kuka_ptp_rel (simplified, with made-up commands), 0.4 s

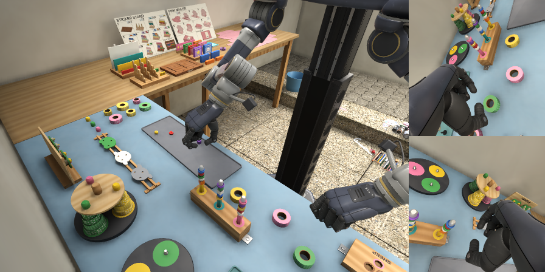R joints 5 48 -50 88 3 -100 60, 555 -44 986, 3 -1 -100, 96 -29 3, 11, tips 18 28 106, 17 65 108, 6 43 74, -10 40 66, -22 39 59. L joints 80 63 -84 90 89 -67 -45, 471 320 942, 1 -2 -100, -66 75 -2, 11, tips 18 -29 106, 17 -65 108, 7 -44 74, -10 -40 66, -22 -39 60. Torso joints 630. Base. Camera 907 356 1444, -53 -58 -62, -74 67 0

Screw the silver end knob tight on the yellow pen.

R: PTP_REL {A1 12.05, A2 -4.40, A3 -2.89, A4 10.57, A5 8.26, A6 6.31, A7 -17.62}
R: GRIP(11.2)
L: PTP_REL {A1 -0.01, A2 0.04, A3 0.04, A4 -0.02, A5 0.05, A6 -0.04, A7 -0.01}
L: GRIP(10.8)
